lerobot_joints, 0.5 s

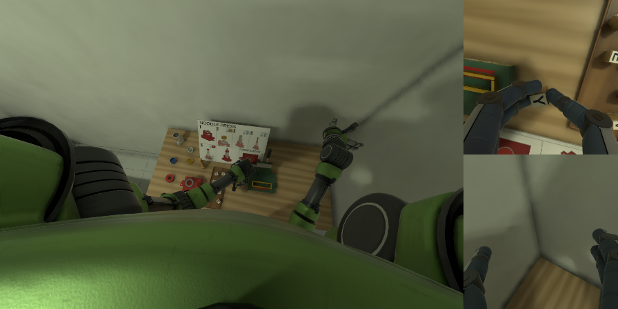R joints 20 -14 127 12 -44 97, 511 -436 1188, 51 -72 -47, -82 -57 0, 126, tips 0 -75 146, 12 74 147, -12 74 147. L joints -46 -3 80 -16 -103 -45, 294 7 848, -11 -17 -98, -5 98 -17, 10, tips 0 15 145, 12 -7 144, -12 -17 147. Torso joints 829. Base. Head 9 68. Camera 89 7 1809, 37 6 -93, 15 -99 0
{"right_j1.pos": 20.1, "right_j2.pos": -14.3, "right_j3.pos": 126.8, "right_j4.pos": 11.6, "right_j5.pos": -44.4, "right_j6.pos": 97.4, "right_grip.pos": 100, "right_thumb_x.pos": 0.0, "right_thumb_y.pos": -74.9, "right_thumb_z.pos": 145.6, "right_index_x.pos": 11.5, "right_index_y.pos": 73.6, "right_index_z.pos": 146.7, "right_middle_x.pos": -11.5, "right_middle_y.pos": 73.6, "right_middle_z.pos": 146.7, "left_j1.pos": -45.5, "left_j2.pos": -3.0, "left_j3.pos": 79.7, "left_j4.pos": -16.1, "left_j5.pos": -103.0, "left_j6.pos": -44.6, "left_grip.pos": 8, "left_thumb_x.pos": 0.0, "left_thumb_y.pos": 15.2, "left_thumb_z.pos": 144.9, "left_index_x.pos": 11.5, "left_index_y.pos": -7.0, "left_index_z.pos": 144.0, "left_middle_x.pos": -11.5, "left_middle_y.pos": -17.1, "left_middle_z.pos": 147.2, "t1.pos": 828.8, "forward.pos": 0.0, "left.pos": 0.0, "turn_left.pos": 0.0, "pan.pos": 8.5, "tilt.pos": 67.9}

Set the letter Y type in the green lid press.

{"right_j1.pos": 20.1, "right_j2.pos": -14.3, "right_j3.pos": 126.8, "right_j4.pos": 11.7, "right_j5.pos": -44.4, "right_j6.pos": 97.4, "right_grip.pos": 100, "right_thumb_x.pos": 0.0, "right_thumb_y.pos": -74.8, "right_thumb_z.pos": 145.6, "right_index_x.pos": 11.5, "right_index_y.pos": 73.6, "right_index_z.pos": 146.8, "right_middle_x.pos": -11.5, "right_middle_y.pos": 73.6, "right_middle_z.pos": 146.8, "left_j1.pos": -53.4, "left_j2.pos": -0.2, "left_j3.pos": 77.5, "left_j4.pos": -27.5, "left_j5.pos": -90.9, "left_j6.pos": -74.4, "left_grip.pos": 0, "left_thumb_x.pos": 0.0, "left_thumb_y.pos": 7.5, "left_thumb_z.pos": 141.6, "left_index_x.pos": 11.5, "left_index_y.pos": -7.0, "left_index_z.pos": 143.7, "left_middle_x.pos": -11.5, "left_middle_y.pos": -5.4, "left_middle_z.pos": 143.3, "t1.pos": 828.8, "forward.pos": 0.0, "left.pos": 0.0, "turn_left.pos": 0.0, "pan.pos": 8.5, "tilt.pos": 67.9}
